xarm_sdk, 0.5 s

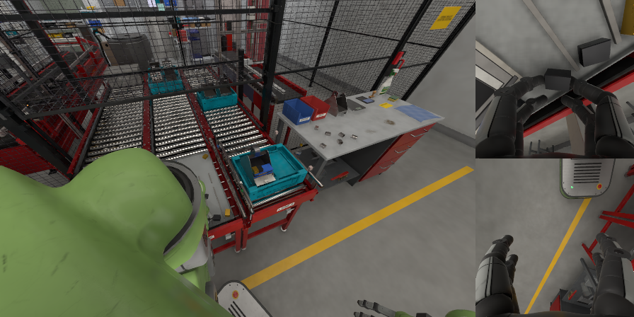R 354 -292 203, 0 0 -100, 0 100 0, 126, tips 18 -74 147, 18 74 147, -18 74 147, -18 -74 147. L 213 428 37, -13 -13 -98, 41 -91 6, 32, tips 18 25 146, 18 -24 146, -18 -20 145, -18 19 145. Base. Head 43 46. Camera 90 56 882, 51 48 -72, 68 -73 0
right.set_servo_cartesian([354.3, -291.6, 202.7, 180.0, -0.1, -180.0])
right.set_gripper_position(850)
right.move_thumb(18.4, -73.8, 146.7)
right.move_index(18.4, 73.7, 146.7)
right.move_middle(-18.4, 73.7, 146.7)
right.move_ring(-18.4, -73.7, 146.7)
left.set_servo_cartesian([212.9, 428.0, 36.7, 176.3, 9.9, 23.5])
left.set_gripper_position(217)
left.move_thumb(18.1, 24.5, 146.1)
left.move_index(18.4, -23.6, 146.2)
left.move_middle(-18.4, -19.5, 145.1)
left.move_ring(-18.4, 19.2, 145.3)
base.move(0.0, 0.0, 0.0)
head.move(43.0, 45.8)

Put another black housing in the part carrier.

right.set_servo_cartesian([354.1, -292.1, 202.7, 180.0, -0.1, -180.0])
left.set_servo_cartesian([244.0, 435.1, 88.5, 176.3, 10.2, 37.5])
left.set_gripper_position(110)
left.move_thumb(18.1, 19.5, 145.1)
left.move_index(18.4, -17.4, 145.2)
left.move_middle(-18.4, -16.4, 144.8)
left.move_ring(-18.4, 16.9, 144.8)
